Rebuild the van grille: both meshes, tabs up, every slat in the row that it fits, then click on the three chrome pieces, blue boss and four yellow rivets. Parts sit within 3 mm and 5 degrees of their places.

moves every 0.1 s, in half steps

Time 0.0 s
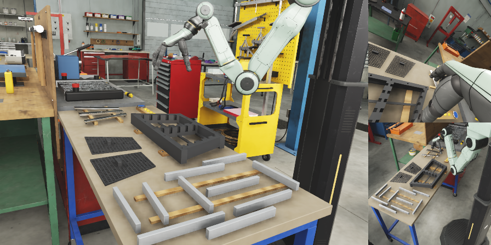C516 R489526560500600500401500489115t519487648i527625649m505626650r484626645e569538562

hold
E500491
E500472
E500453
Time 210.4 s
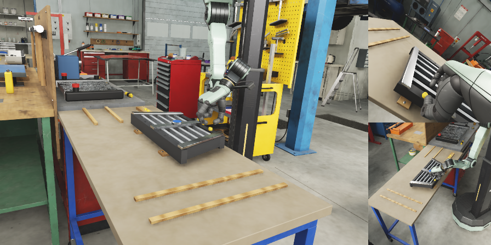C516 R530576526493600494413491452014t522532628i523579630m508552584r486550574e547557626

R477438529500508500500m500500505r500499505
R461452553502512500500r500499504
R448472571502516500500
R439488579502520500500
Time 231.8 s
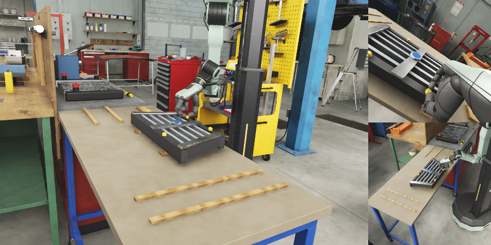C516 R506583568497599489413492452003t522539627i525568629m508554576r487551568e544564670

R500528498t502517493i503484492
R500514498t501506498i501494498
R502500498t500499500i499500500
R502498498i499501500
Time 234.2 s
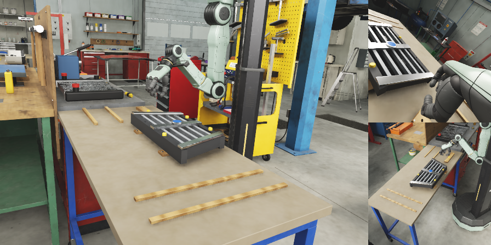C516 R470568600497600491441491420013t522534629i523579630m508553589r487549580e547564665

R460518560499482504500
R461522565502482502500
R461524569502480502500
R460530575502480502500
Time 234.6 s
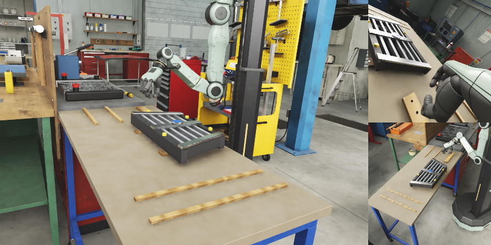C516 R461573615496599489454489412013t522534629i523579630m508553589r487549580e545564663

R462538583502478502500
R471548570502482502500
R484562538502490500500
R496564512
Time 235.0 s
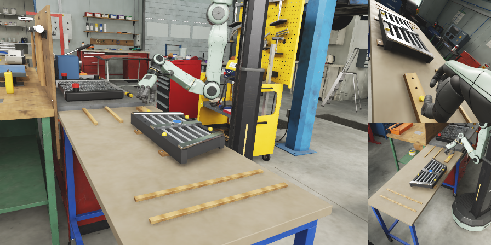C516 R456584627497599489464488407013t522534629i523579630m508553589r487549580e542564662

R502550500
R502530498
R500514500502500502500
hold
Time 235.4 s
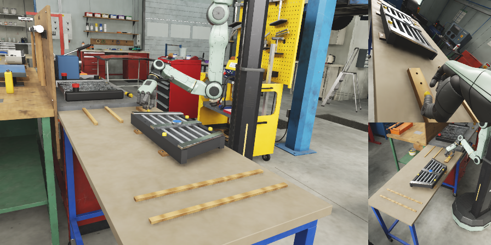C516 R456590627496599490465489407013t522534629i523579630m508553589r487549580e545564662

hold
hold
R498514500t500503500i500497500
R496526501t500505500i500495500
R498520502
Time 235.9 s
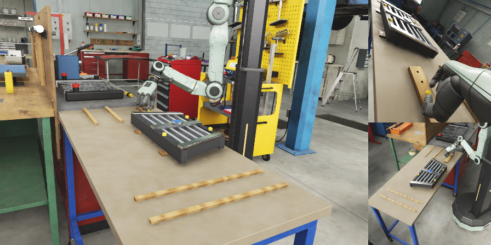C516 R456593627496599490464489407010t522536629i523576630m508553589r487549580e546564662

Ri501495500
Ri501495500
Rt500501500i501495500
Rt500502500i500495500
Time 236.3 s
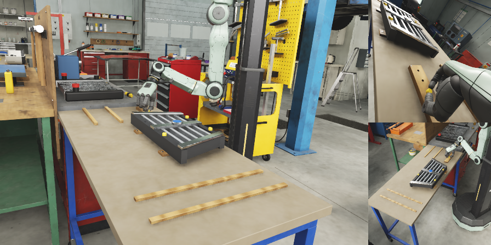C516 R455594628496599490464489407004t522539628i525571631m508553589r487549580e546564662

R500504500t500499500i500499499
R500504500t501503498i501496497m500500498r500500498
Rt501507497i502492495m500499496r500500496
Rt501509497i502491496
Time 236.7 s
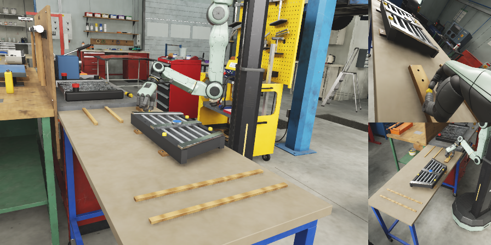C516 R455594628496599490464489407002t523539627i525569629m508552588r487549578e546564662

Rt501510497i501491496m500500496r500500496
R500500500i501490496m500500496r500500497
R500496500m500500496r500500497
R500490498t501510496m500500496r500501497
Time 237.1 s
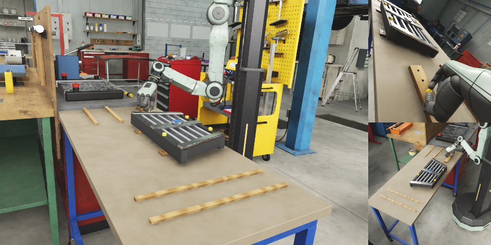C516 R455593628496599490464489407002t522540628i524568630m508552582r487549573e546564662

R500482500
R500466500m500500496r500501497
R500448498
R500430488502504498500m500501497r500501497
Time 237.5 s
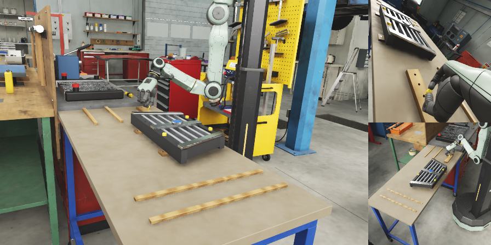C516 R456586627496599490464489407002t522540628i524568630m508552578r487550570e544564662

R500422474502506498500
R505438446500512500500
R507460420498518500500
R511470409498522500500m500501499r500501499
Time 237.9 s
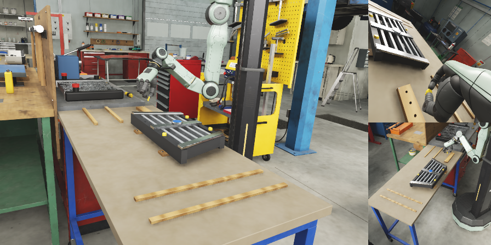C516 R456572616496600491456490411002t522540628i524568630m508553576r487551568e539564662

R509472408498522500500
R509476408498520500500
R506478410498520502500
R507478408498522502500
